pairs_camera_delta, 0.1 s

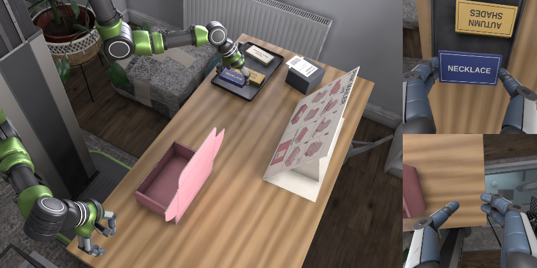R -264 289 973, 17 68 71, -51 68 -53, 39, tips 0 -28 145, 12 27 147, -12 28 147. L 132 -235 1461, 9 43 90, 85 44 -29, 104, tips 0 60 146, 12 -61 147, -12 -61 147. Base. Camera 1900, 3 -60 -80

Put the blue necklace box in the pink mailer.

R: position x=+0 y=+0 z=+0 grip=+1 thumb thumb_x=+0 thumb_y=+0 thumb_z=+0 index index_x=+0 index_y=+0 index_z=+0 middle middle_x=+0 middle_y=+0 middle_z=+0 | L: position x=-26 y=+40 z=-39 rotation rx=-0.1 ry=+2.8 rz=+4.7 grip=-15 thumb thumb_x=+0 thumb_y=-15 thumb_z=+1 index index_x=+0 index_y=+13 index_z=+1 middle middle_x=+0 middle_y=+13 middle_z=+1 | base forward=+0 left=+0 turn_left=+0.0
